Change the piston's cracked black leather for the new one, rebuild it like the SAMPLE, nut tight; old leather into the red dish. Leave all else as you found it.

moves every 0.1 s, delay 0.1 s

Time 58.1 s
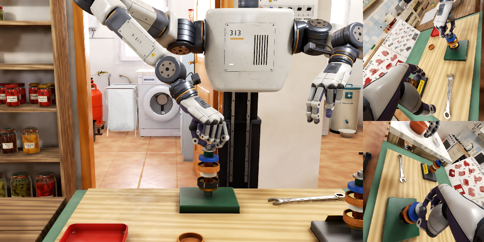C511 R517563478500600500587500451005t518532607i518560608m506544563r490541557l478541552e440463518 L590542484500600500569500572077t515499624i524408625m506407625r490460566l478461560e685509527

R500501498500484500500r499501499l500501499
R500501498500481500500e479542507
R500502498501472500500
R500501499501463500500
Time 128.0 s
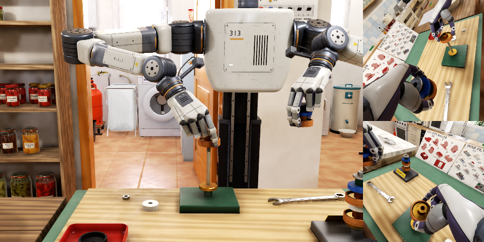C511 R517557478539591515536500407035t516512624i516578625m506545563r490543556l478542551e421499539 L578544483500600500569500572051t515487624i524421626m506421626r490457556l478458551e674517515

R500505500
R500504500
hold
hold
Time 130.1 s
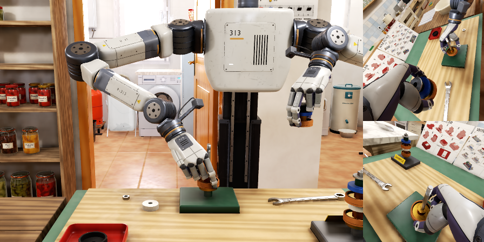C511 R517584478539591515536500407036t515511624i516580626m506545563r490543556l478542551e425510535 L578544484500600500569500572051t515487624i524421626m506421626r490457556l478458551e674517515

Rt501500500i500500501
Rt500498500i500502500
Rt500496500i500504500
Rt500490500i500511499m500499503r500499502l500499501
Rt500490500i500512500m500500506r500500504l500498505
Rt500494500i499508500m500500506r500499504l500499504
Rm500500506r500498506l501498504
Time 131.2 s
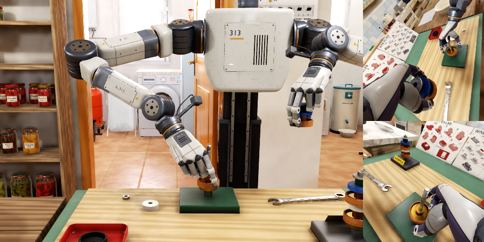C511 R516581478539591515536500407052t515501624i515592626m506544573r490541564l479539558e424509536 L578544483500600500569500572051t515487624i524421626m506421626r490457556l478458551e674517515

R472483489m500500501l500500501
R463489486
R454496485
R451503487
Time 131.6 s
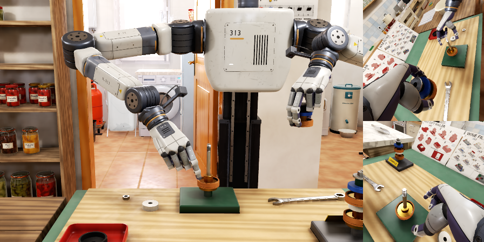C511 R504575473539591515536500407051t515502624i515592626m506544574r490541566l479539559e421502541 L578544483500600500569500572051t515487624i524421626m506421626r490457556l478458551e674517515

R450509489
R451513491
R456516494
R464518495
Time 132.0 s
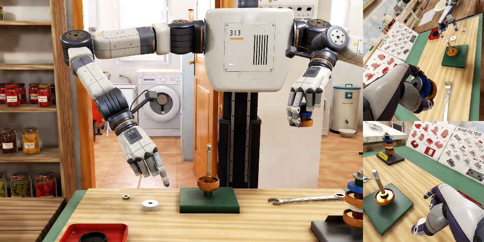C511 R484578469539591515536500407051t515502624i515592626m506544574r490541566l479539559e418501547 L578544484500600500569500572051t515487624i524421626m506421626r490457556l478458551e674517515

R476519497
R489521499
R498517501
hold
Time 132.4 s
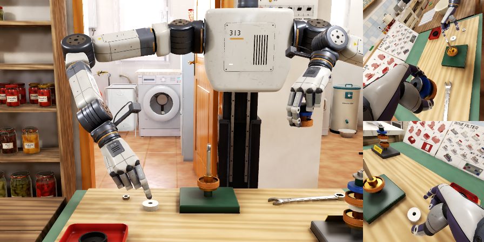C511 R476586468539591516536500407051t515502624i515592626m506544574r490541566l479539559e418504549 L578544483500600500569500572051t515487624i524421626m506421626r490457556l478458551e674517515

R501502500
hold
R500500500
R500501500t500505500i500496500
R503507501e501499496 Lt500481497i500509499
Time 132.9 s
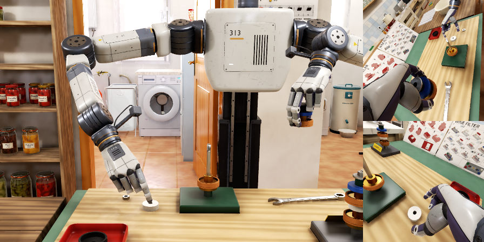C511 R476588468539591515536500407051t515502624i515592626m506544574r490541566l479539559e419505548 L578544483500600500569500572051t515487624i524421626m506421626r490457556l478458551e674517515

R506514503t500505500i500496500
R508518503t500505500i500496500
R507517503500500499500i500496500
R506514502t500501500i501500500
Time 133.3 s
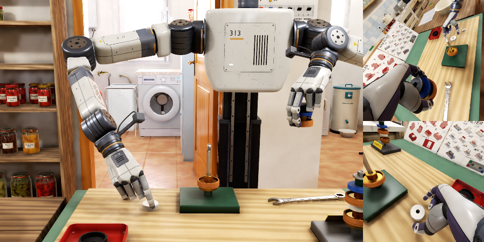C511 R478593469539591515536500407042t515508624i515586626m506544574r490541566l479539559e419506546 L578544483500600500569500572051t514487624i525421626m507421626r490457556l478458551e674517515

R504511502t500505500i500495500m500500499r500500499
Rt500499500i500500499m499500500r500499500
R501502501t500506500i500493500m500500499r500500499l500500499
Rt500499500i500501500m500500501r500500501l500501500 Lt502482497m499509498
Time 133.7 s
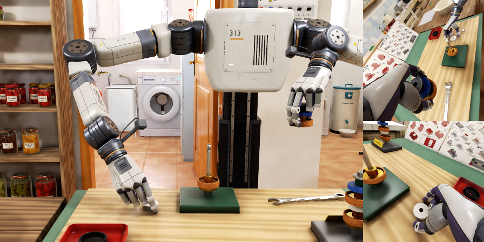C511 R480596470540590515536500407038t515511624i515583625m506544574r490540566l479539559e420508545 L578544483500600500569500572051t514487624i525421626m507421626r490457556l478458551e674517515

hold
Ri500502500l500500501
Rt500504500i500495500
Ri500495500
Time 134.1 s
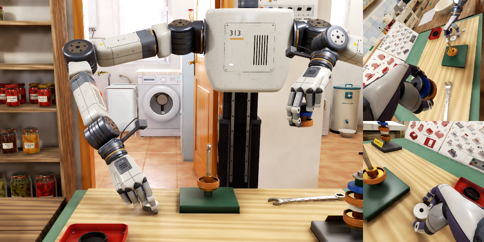C511 R480596470540590515536500407038t515511624i515583625m506544575r490540566l478539560e420508545 L578544483500600500569500572051t515487624i524421626m506421626r490457556l478458551e674517515

Rt500505500i500495500
Rt500504500i500495500
Rt500504500i500495500
Ri500495500
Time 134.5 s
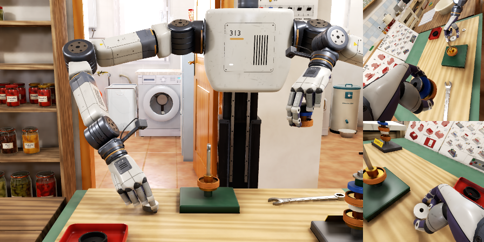C511 R480596470540590515536500407029t515516624i515576625m506544575r490540566l478539560e420508545 L578544483500600500569500572051t515487624i524421626m506421626r490457556l478458551e674517515

Rt500504500i500495500
Rt500504500i500495500
Rt500504500i500495500
Ri500496499m500500499r500500499
Rt500510498i501490498m500500497r500500497l501500498
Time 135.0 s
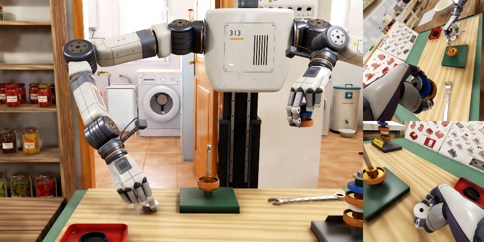C511 R480596470540590515536500407024t516519625i515572626m506544575r490540566l478539560e420508545 L578544483500600500569500572051t515487624i524421626m506421626r490457556l478458551e674517515

Rt501516497i502485496
R500497500t501518496i502484496m500500497r500500497l501501497
R500492500t501518496i502482495m500500497r500500497l501500497
R500484500m500500497
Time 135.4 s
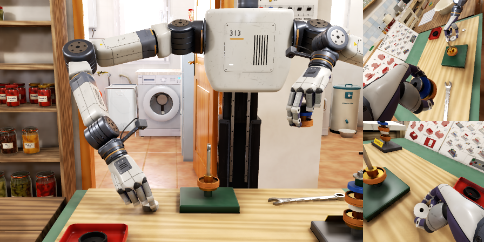C511 R480596470540590516536500407022t516520624i515570625m506544572r490540564l479539558e420508545 L578544483500600500569500572051t515487624i524421626m506421626r490457556l478458551e674517515

R500476500t500512498i501487497m500500497r500500497l500500498
R504468501t500508499i501492499m500500497r500500497l500500498
R510460502m500500497l500500498
R517457504m500500497r499501497l500501498 Lt502481498i498510499m500509498
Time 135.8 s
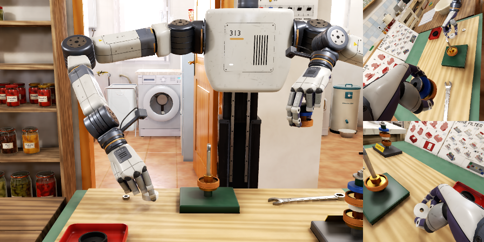C511 R480588470540590515536500407022t515520624i515571625m506544568r491540560l479539555e419504548 L578544483500600500569500572051t515487624i524421626m506421626r490457556l478458551e674517515

R522457506i501490498m500500497l500501498e497482504
R526457507i501491498m500501498
R526457506t501510498i501489498m500501498r500501499l500501499
R527459507500500500500t501512498i501488498l500501499
